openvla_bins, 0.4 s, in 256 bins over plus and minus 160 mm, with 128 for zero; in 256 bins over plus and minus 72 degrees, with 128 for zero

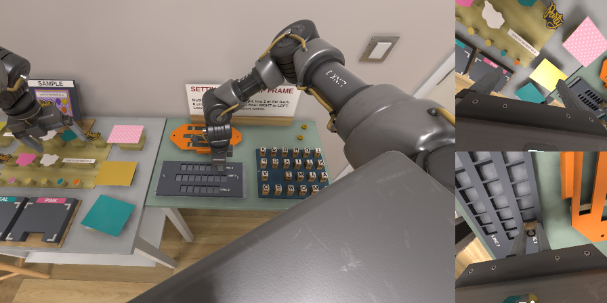R -27 50 791, 0 56 83, 3 -83 56, 20. L -517 -29 643, 0 56 83, 92 -32 22, 110. Base. Head -28 55. Camera 718, 0 -57 -82

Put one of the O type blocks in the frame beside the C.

128 128 128 128 128 128 76 128 128 128 128 128 128 255 128 128 128 128 128
